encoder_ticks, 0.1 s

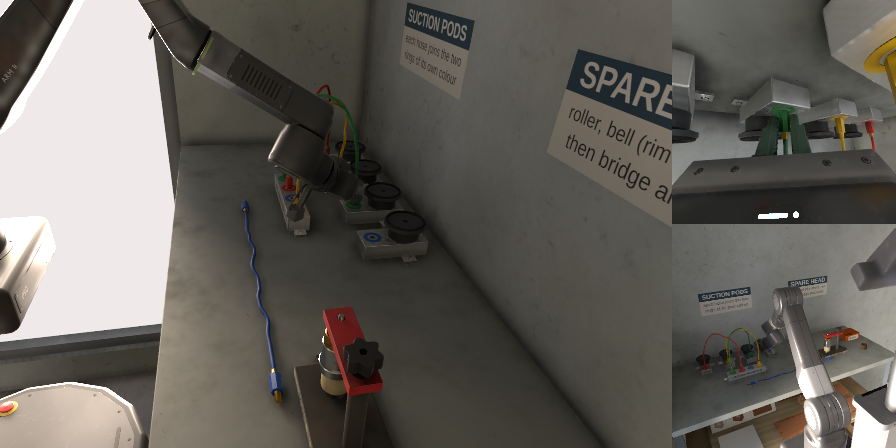R joints 5 55 66 65 35 -91, 767 25 52, 62 47 -63, -61 79 -1, 14. Torso joints 465. Base. Camera 497 -794 483, 24 83 -50, 97 -25 6
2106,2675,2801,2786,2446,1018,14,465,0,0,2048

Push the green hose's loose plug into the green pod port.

2101,2693,2797,2772,2438,1028,0,464,0,0,2048
